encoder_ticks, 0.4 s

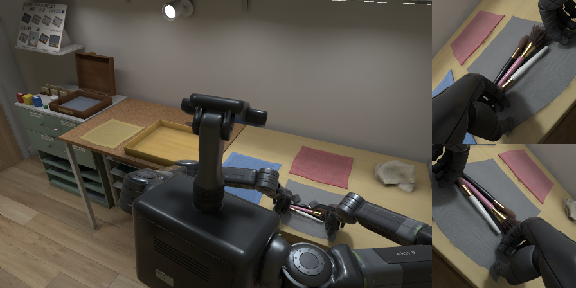R joints 104 57 -115 116 54 -46 56, 490 -210 775, -5 -1 -100, 94 33 -5, 16, tips 15 31 124, 21 62 125, 4 62 125, -13 61 122, -27 64 109. L joints 69 16 -75 106 32 -90 70, 476 -34 776, -5 -1 -100, -98 18 5, 16, tips 15 -31 124, 21 -62 125, 4 -63 125, -12 -62 122, -28 -64 109. Torso joints 198. Base. Camera -337 -272 1602, 71 46 -54, 54 -84 -1
3227,2701,735,3366,2666,1525,2680,16,15,31,124,21,62,125,4,62,125,-13,61,122,-27,64,109,2834,2231,1189,3254,2414,1020,2841,16,15,-31,124,21,-62,125,4,-63,125,-12,-62,122,-28,-64,109,198,0,0,2048

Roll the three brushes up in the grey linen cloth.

3256,2666,713,3316,2776,1524,2618,16,15,31,124,21,63,125,4,62,125,-13,63,121,-28,64,109,2838,2224,1214,3208,2473,1029,2809,16,15,-31,124,21,-62,125,4,-63,125,-12,-63,122,-27,-65,109,198,0,0,2048
